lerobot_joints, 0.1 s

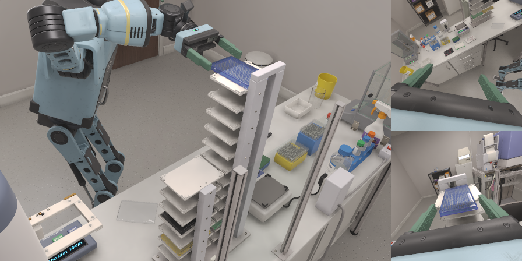R joints 13 130 19 113 -130 74 92, 495 -513 613, 70 -70 -14, -71 -71 -1, 100. L joints 46 78 26 125 -58 90 -36, 319 327 502, 47 -61 -63, -87 -22 -44, 110. Torso joints 483. Camera 415 -1356 1022, 3 80 -60, 100 3 8
{"right_j1.pos": 13.0, "right_j2.pos": 130.1, "right_j3.pos": 18.7, "right_j4.pos": 113.3, "right_j5.pos": -130.4, "right_j6.pos": 74.2, "right_j7.pos": 92.2, "right_grip.pos": 91, "left_j1.pos": 45.7, "left_j2.pos": 77.8, "left_j3.pos": 25.6, "left_j4.pos": 125.4, "left_j5.pos": -58.1, "left_j6.pos": 89.7, "left_j7.pos": -35.5, "left_grip.pos": 100, "t1.pos": 482.5}

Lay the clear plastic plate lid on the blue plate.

{"right_j1.pos": 13.5, "right_j2.pos": 130.2, "right_j3.pos": 18.8, "right_j4.pos": 114.1, "right_j5.pos": -130.2, "right_j6.pos": 74.8, "right_j7.pos": 92.4, "right_grip.pos": 91, "left_j1.pos": 45.7, "left_j2.pos": 77.8, "left_j3.pos": 25.6, "left_j4.pos": 125.4, "left_j5.pos": -58.1, "left_j6.pos": 89.8, "left_j7.pos": -35.5, "left_grip.pos": 100, "t1.pos": 482.5}
